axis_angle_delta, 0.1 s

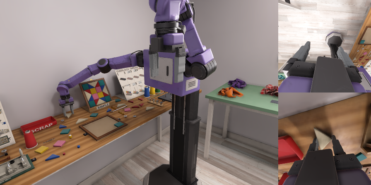R 575 -549 24, 0 0 -100, -100 -7 0, 47. L 450 363 450, 0 0 -100, 0 -100 0, 94. Base. Camera 822 731 577, -55 -77 -33, -80 60 -5

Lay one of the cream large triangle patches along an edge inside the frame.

right position: -0.3 0.5 3.9; rotation: -0.98 0.13 -0.13 0.4; gripper: 4.1
left position: 0.0 0.0 0.0
base: 0.0 0.0 0.0
